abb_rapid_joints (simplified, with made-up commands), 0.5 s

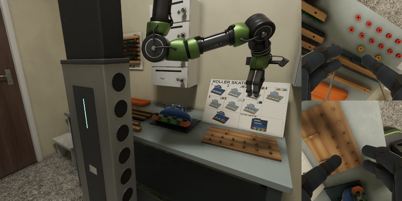R joints 69 -16 120 33 -82 126, 248 -494 282, 0 1 -100, -97 23 0, 28, tips 0 -23 146, 12 23 147, -12 22 147. L joints 52 -16 121 -35 -84 -121, 219 499 278, 0 0 -100, -40 92 0, 28, tips 0 23 146, 12 -22 146, -12 -22 146. Torso joints 823. Base. Camera -499 -523 426, 79 56 -26, 58 -82 -3
T_ROB_R: MoveAbsJ [69.4,-15.6,120.4,33.0,-81.7,125.9], v10, fine, tool0;
T_ROB_R: g_MoveTo 28.3;
T_ROB_R: Set_thumb [0.0,-23.1,145.6];
T_ROB_R: Set_index [11.5,22.5,146.9];
T_ROB_R: Set_middle [-11.5,22.1,146.8];
T_ROB_L: MoveAbsJ [52.1,-16.5,120.6,-34.7,-83.5,-121.0], v10, fine, tool0;
T_ROB_L: g_MoveTo 27.9;
T_ROB_L: Set_thumb [0.0,22.8,145.8];
T_ROB_L: Set_index [11.5,-22.2,146.4];
T_ROB_L: Set_middle [-11.5,-22.2,146.4];
Set_torso [823.5];
Set_base [0.0,0.0,0.0];

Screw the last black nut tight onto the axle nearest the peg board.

T_ROB_R: MoveAbsJ [75.8,-16.1,119.8,34.9,-83.5,120.4], v80, fine, tool0;
T_ROB_R: g_MoveTo 28.4;
T_ROB_R: Set_thumb [0.0,-23.0,145.7];
T_ROB_R: Set_index [11.5,22.2,146.8];
T_ROB_R: Set_middle [-11.5,22.0,146.9];
T_ROB_L: g_MoveTo 28.2;
T_ROB_L: Set_thumb [0.0,22.7,145.8];
T_ROB_L: Set_index [11.5,-22.7,146.7];
T_ROB_L: Set_middle [-11.5,-22.1,146.4];
